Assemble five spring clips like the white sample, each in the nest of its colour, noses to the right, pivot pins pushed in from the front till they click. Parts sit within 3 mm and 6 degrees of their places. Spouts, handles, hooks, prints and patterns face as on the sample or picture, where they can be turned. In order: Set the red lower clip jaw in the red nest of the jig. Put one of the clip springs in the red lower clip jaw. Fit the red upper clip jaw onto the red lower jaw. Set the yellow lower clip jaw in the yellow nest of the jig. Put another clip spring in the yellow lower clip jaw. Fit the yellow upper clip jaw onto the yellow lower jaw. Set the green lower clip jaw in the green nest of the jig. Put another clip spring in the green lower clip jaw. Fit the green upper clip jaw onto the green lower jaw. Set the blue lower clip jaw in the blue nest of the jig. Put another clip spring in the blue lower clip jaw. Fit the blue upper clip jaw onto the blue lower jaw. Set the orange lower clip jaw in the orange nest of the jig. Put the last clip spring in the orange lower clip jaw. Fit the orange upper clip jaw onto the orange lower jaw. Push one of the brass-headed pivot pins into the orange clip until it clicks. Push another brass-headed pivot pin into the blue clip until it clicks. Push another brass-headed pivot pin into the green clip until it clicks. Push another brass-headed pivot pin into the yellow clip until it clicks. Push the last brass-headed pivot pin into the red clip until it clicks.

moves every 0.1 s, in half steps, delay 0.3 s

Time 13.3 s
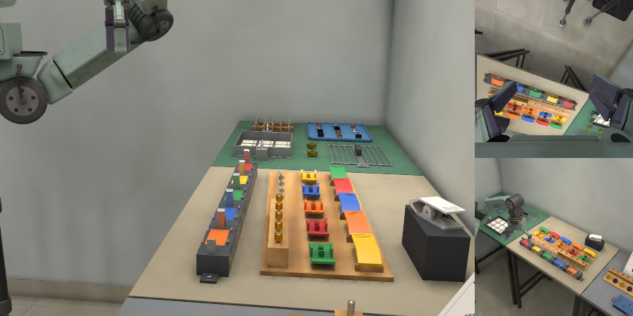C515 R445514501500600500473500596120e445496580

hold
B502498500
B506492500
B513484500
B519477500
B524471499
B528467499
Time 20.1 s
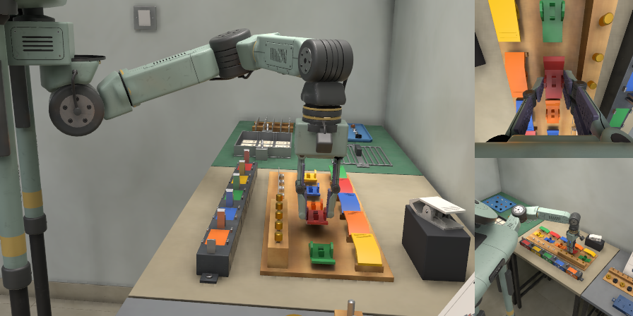C515 R536574464500600499400500507034e497515546

R464474590e462510580
R464480590
R464482592
R464486592
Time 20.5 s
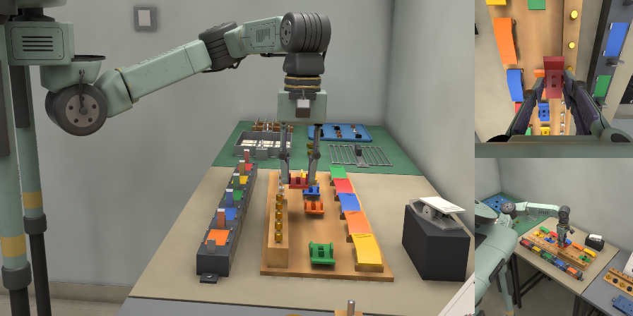C515 R528564481500600499400500508034e490512563

R464488590502502502500
R462490592
R462494592e424498565
R462500594e420502563
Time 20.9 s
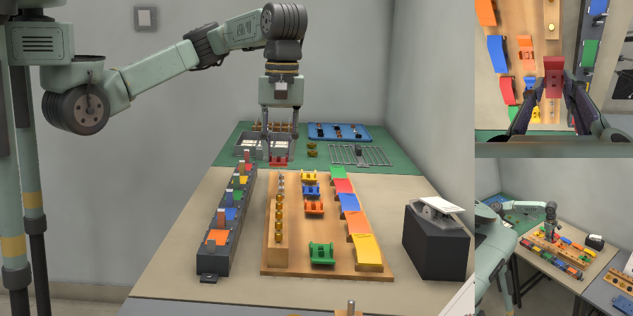C515 R519559503500600499400500508034e475513584

R464504592500502502500e421514559
R465510585
R468516579
R477522556
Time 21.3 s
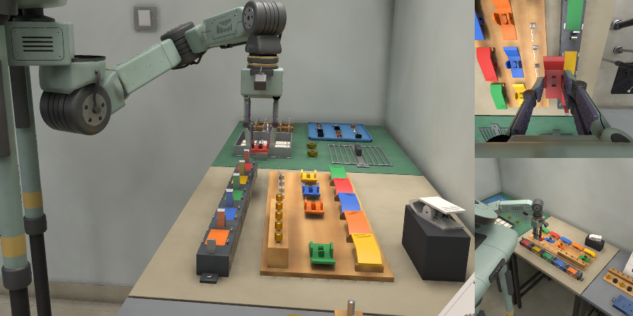C515 R512558521500600500400500509034e462513595

R488524530
R497516510
R500504502
hold
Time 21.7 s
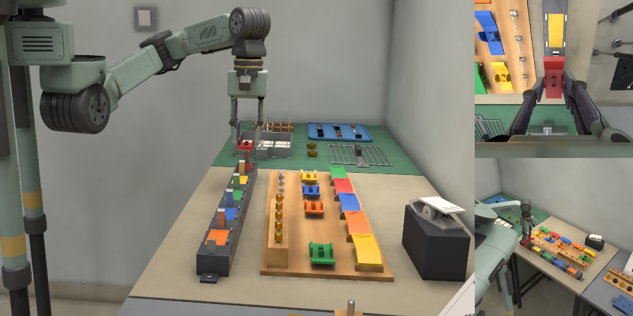C515 R505562538499600499400499509034e446520605

hold
hold
hold
hold
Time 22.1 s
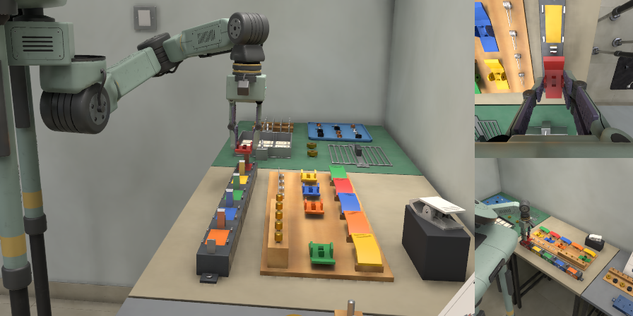C515 R505563539499600500400499509034e446520605

R500518500
R498534500
R498536500
R500530500
R500522500
R500512500
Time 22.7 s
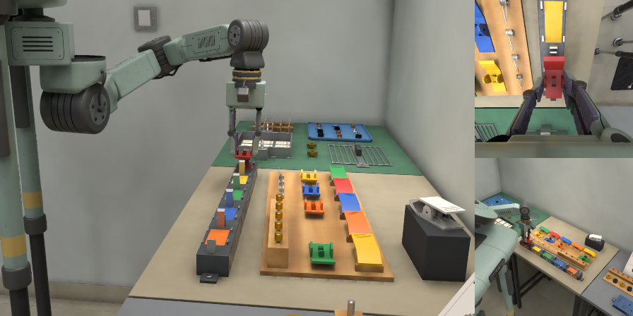C515 R504569539499600500400499509034e446522606

R500506500
R502502500
R504500499
R506500499
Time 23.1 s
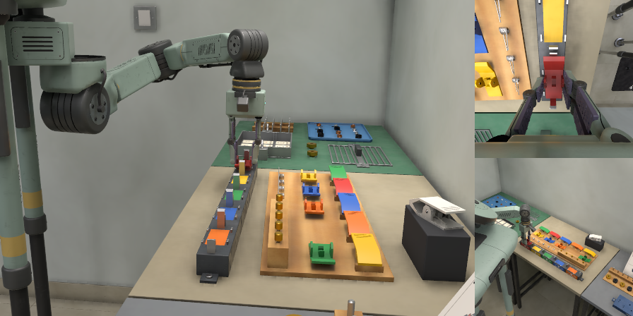C515 R505572539499600500400499509034e446524606

R502506500
R502510500500500498500
hold
hold
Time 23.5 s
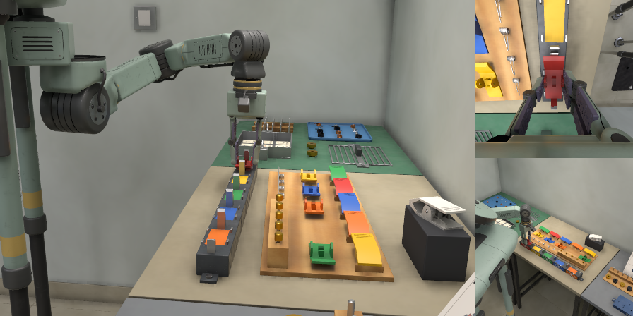C515 R505572539498600500400498510034e447524606

R502506500500500500510
hold
hold
R500502500
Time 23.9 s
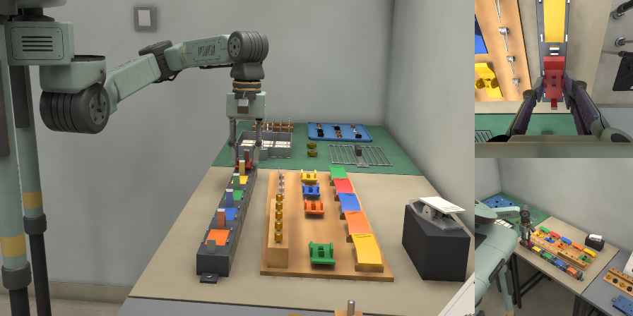C515 R505573539499600500400499510034e447524606

hold
hold
hold
hold
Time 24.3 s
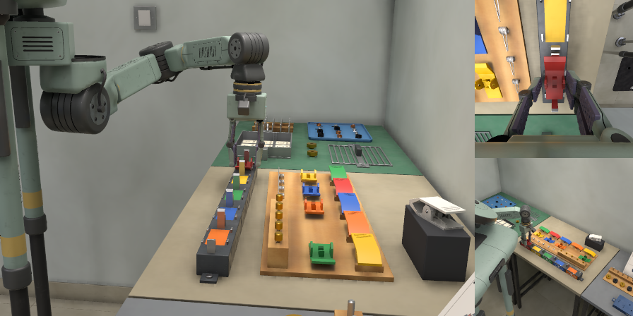C515 R505574539499600500400499510044e447525606

R500482500
R500466500
R502458500498500500500
R511462505494498501470
R534484514484498502500
R557510521474498503500
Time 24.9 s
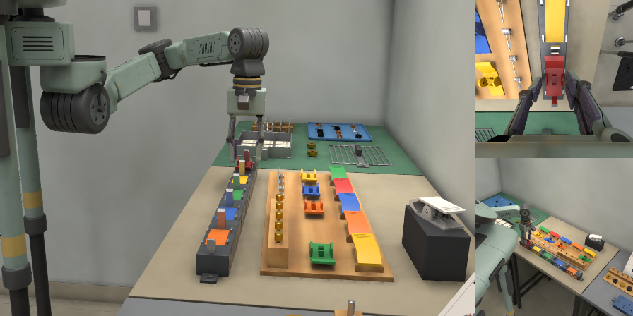C515 R505570539499600500400499510044e447523606

R572526527468496502500
R576536528468496502500
R555534521478498501500
R534528514488498500500
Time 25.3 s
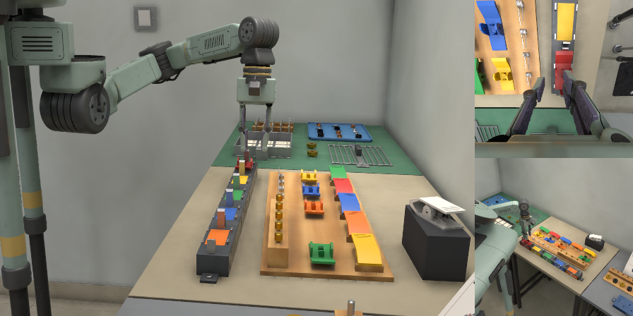C515 R512566541498599488400499509029e447526606

R517514506
R504504501
hold
hold
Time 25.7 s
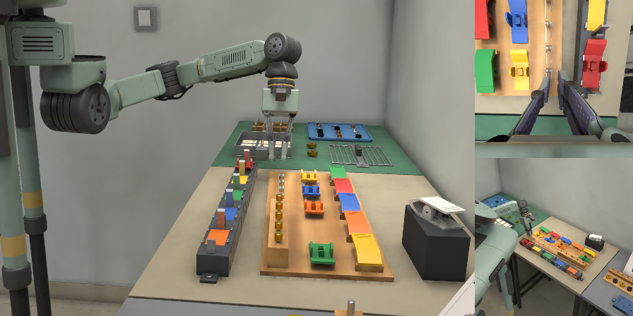C515 R525573546497595470400499506014e451538607

hold
hold
hold
R500512500
R500522498
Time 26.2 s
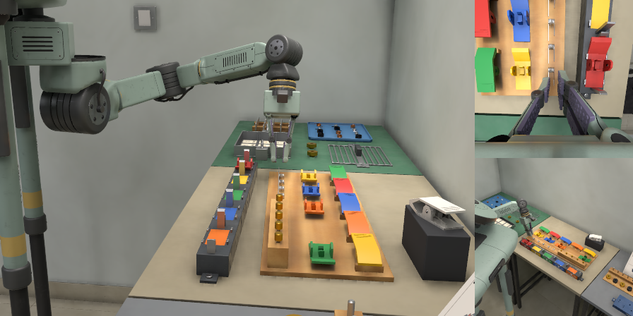C515 R525574546497595470400499506014e450538607

R500526498
R500524500
R500516500
hold
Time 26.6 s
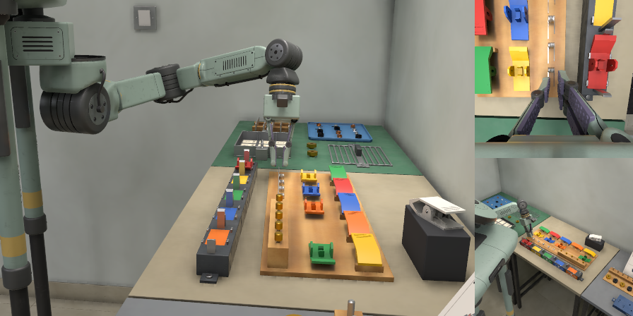C515 R525577546497595470400499506014e450540607

hold
R500500500500500500486
hold
hold
hold
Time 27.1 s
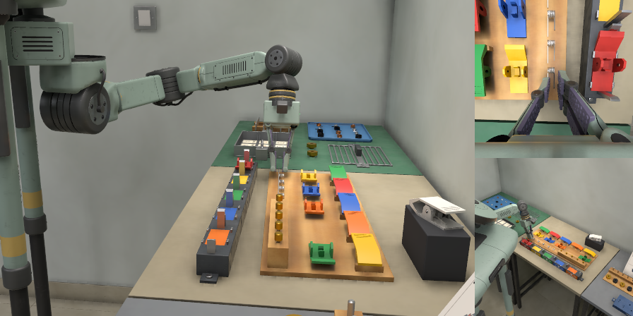C515 R525579546497595470400499506014e450541607

hold
hold
hold
hold
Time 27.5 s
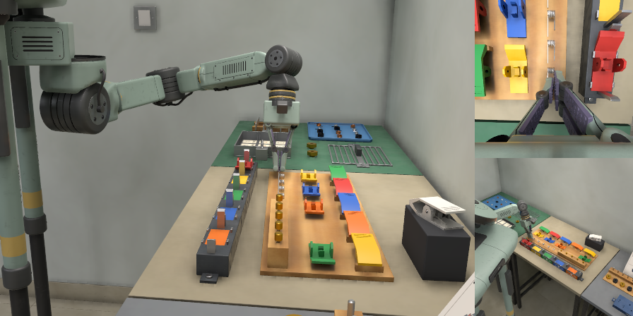C515 R525579546497595470400499506001e450541607

R498482500
R492462501
R470442500500502500500
R445432497
R423442496498502500500
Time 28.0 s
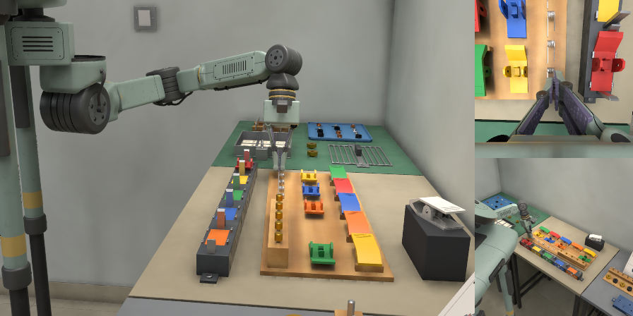C515 R525577546497595470400499506001e450539607

R413462496
R431492497498502502500
R460510499
R484512498500502502500
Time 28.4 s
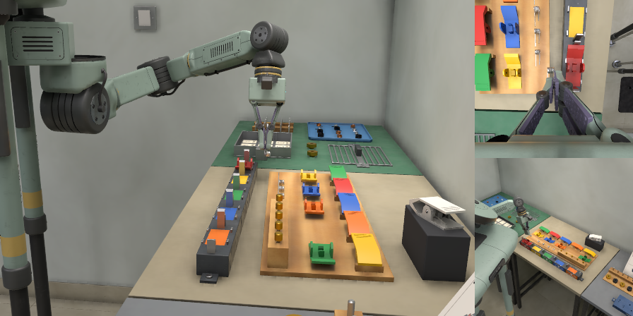C515 R514565546498595470400500507001e443535609

R496506499
hold
hold
hold
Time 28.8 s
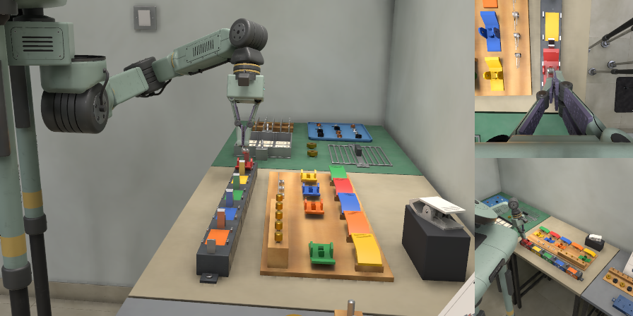C515 R504565545497595470400499508001e435536612

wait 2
R498506500
R498514500
R500520500
R500522500
R500520500
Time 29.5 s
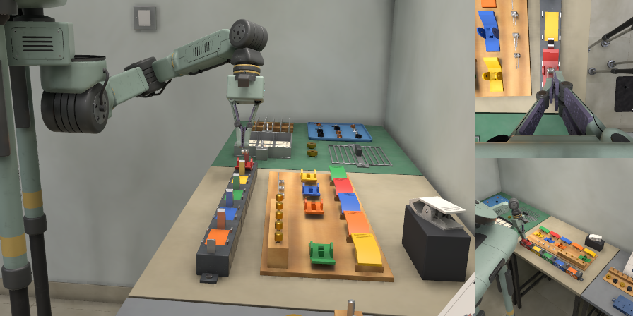C515 R504566545497595470400499509001e435536612

R500514500
R500508500
hold
hold
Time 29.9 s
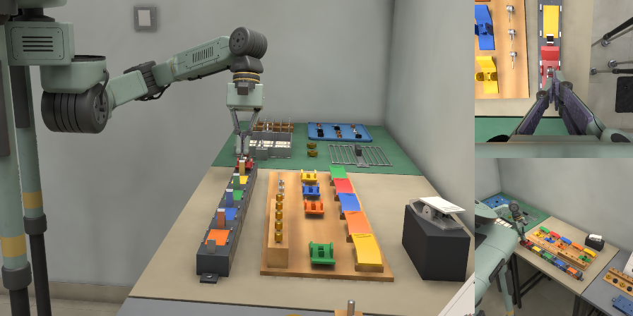C515 R504570545497595470400499509001e434539612

hold
R500500500500500500510
hold
R500500500500500500504
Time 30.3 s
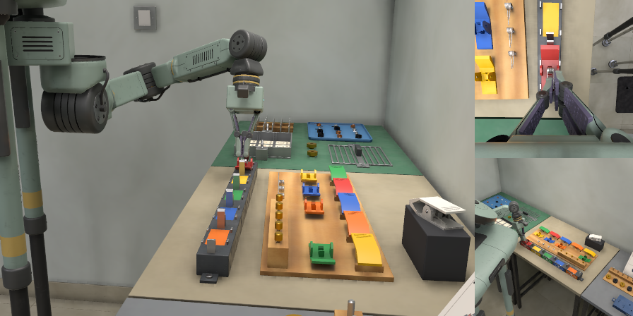C515 R504571545497595470400499509001e434539612

hold
hold
hold
hold
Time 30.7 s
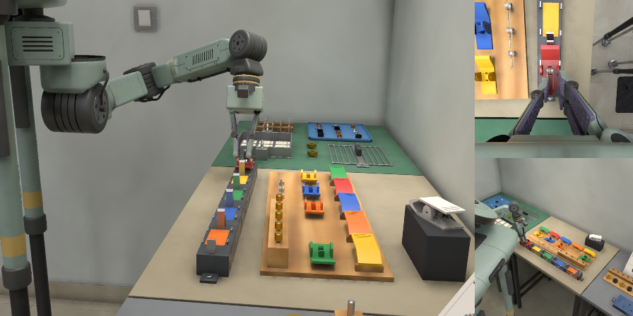C515 R504571545497595470400499509012e434539612

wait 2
R500484500
R504470497500500500538
R522462485504500499500
R545462472508500499500
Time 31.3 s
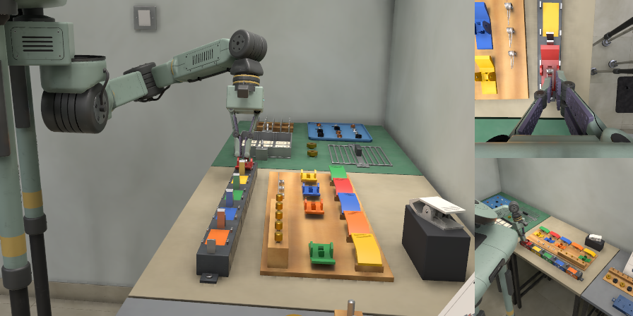C515 R504570545497595470400499508007e434539612

R565470459512500498500
R578482451514498498500
R586492446514498498500
R588498446514500498500
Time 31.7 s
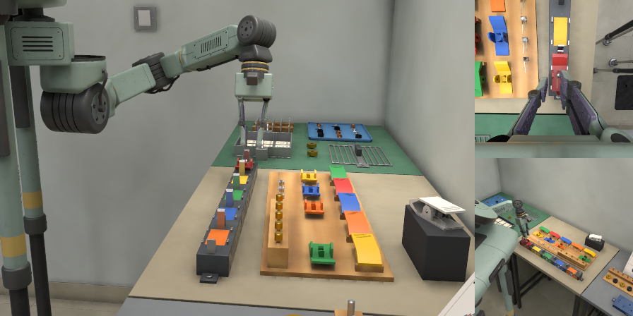C515 R513562540497597475400499509030e446530607

R586504446514498498500
R586510446514498498500
R586514448514500496500
R586520448514500496500
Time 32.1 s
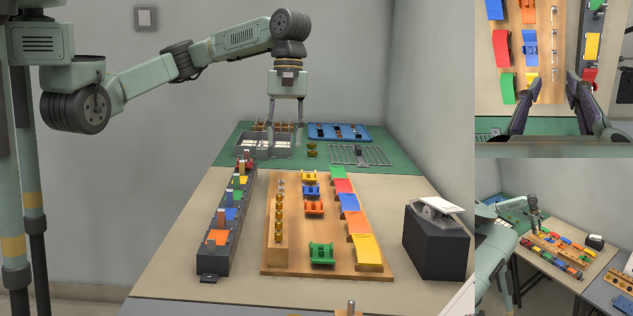C515 R531561528497599486400498508045e467522595

R580528451514498496500
R573536456512498496500
R551536471508500497500
R526532486
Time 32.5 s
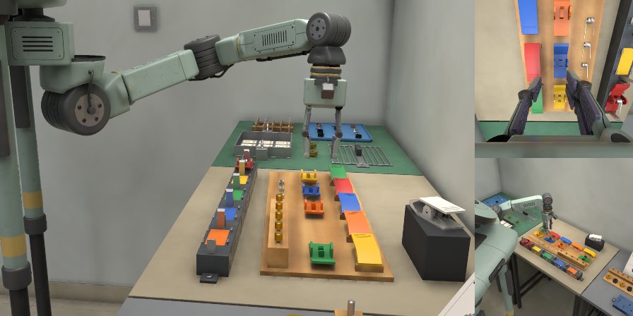C515 R547564518498600494400498507045e480519582

R509518495
R502508500
hold
hold
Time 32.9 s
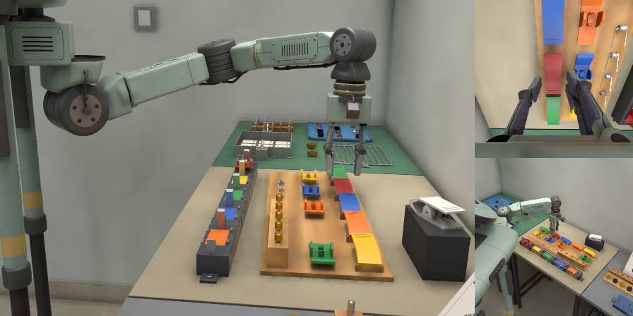C515 R556571512499600499400499507045e489522571

hold
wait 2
R500510500
R500522500
R500526500
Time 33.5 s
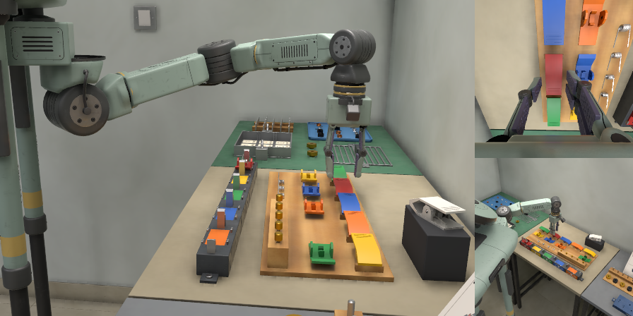C515 R556571512499600499400499507045e489522571

R500522500
R500514500
hold
hold
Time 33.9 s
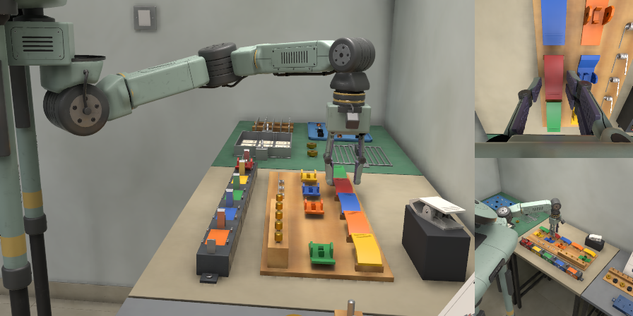C515 R556576512499600499400499507045e489523572

R500498500500500500460
R500500500500500500460
R500500500500500500460
R500500500500500500463
